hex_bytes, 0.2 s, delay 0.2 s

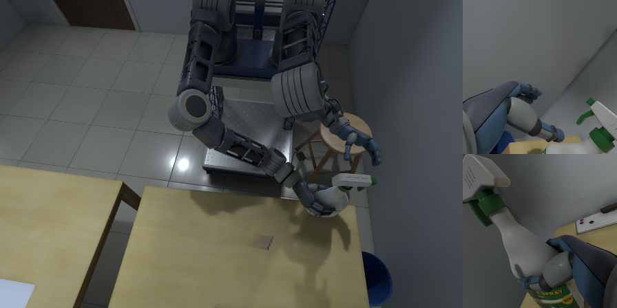R 290 719 228, 98 17 -13, -13 -3 -99, 50, tips 11 7 104, 18 69 105, 3 70 105, -11 70 102. L 370 621 321, -13 5 -99, -99 1 13, 74, tips 13 4 105, 17 -82 105, 3 -83 105, -11 -83 102. Camera 857, -2 87 48, 100 3 0

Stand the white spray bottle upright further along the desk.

79B88A5D77D37FF80E914800800800800800800800800800800800800802805804800800800157800800800800800800800800800800800800
